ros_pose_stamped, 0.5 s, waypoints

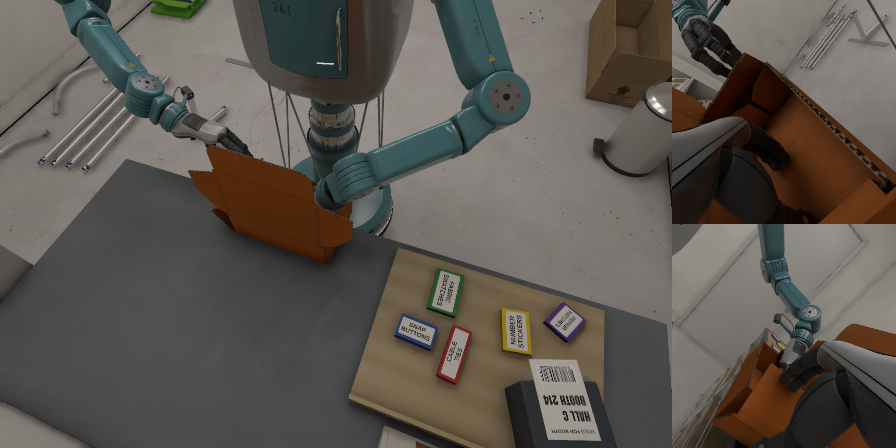R 411 -65 859, 7 43 -90, 12 89 44, 70, tips 15 4 124, 22 90 126, 4 90 125. L 468 117 778, 18 -2 -98, 0 100 -1, 60, tips 15 -9 124, 21 -84 125, 4 -84 125. Base. Camera 855 351 1499, -49 -20 -85, -34 94 -3
right_pose: {position: {x: 0.4109, y: -0.0650, z: 0.8592}, orientation: {x: 0.067, y: 0.972, z: 0.225, w: 0.019}}
right_gripper: {position: 0.0703}
right_thumb: {thumb_x: 0.0148, thumb_y: 0.0043, thumb_z: 0.1244}
right_index: {index_x: 0.0218, index_y: 0.0897, index_z: 0.1257}
right_middle: {middle_x: 0.0038, middle_y: 0.0896, middle_z: 0.1254}
left_pose: {position: {x: 0.4681, y: 0.1170, z: 0.7781}, orientation: {x: 0.000, y: 0.996, z: -0.008, w: 0.089}}
left_gripper: {position: 0.0598}
left_thumb: {thumb_x: 0.0149, thumb_y: -0.0094, thumb_z: 0.1244}
left_index: {index_x: 0.0210, index_y: -0.0840, index_z: 0.1254}
left_middle: {middle_x: 0.0043, middle_y: -0.0843, middle_z: 0.1250}
base: {forward: 0.0000, left: 0.0000, turn_left: 0.000}

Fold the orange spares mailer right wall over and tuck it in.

right_pose: {position: {x: 0.4177, y: -0.0375, z: 0.8397}, orientation: {x: 0.025, y: 0.935, z: 0.353, w: 0.011}}
right_gripper: {position: 0.0700}
right_thumb: {thumb_x: 0.0149, thumb_y: 0.0044, thumb_z: 0.1244}
right_index: {index_x: 0.0210, index_y: 0.0906, index_z: 0.1252}
right_middle: {middle_x: 0.0038, middle_y: 0.0893, middle_z: 0.1258}
left_pose: {position: {x: 0.4683, y: 0.1183, z: 0.7680}, orientation: {x: -0.010, y: 0.996, z: -0.004, w: 0.088}}
left_gripper: {position: 0.0608}
left_thumb: {thumb_x: 0.0167, thumb_y: -0.0108, thumb_z: 0.1247}
left_index: {index_x: 0.0207, index_y: -0.0875, index_z: 0.1256}
left_middle: {middle_x: 0.0037, middle_y: -0.0846, middle_z: 0.1250}
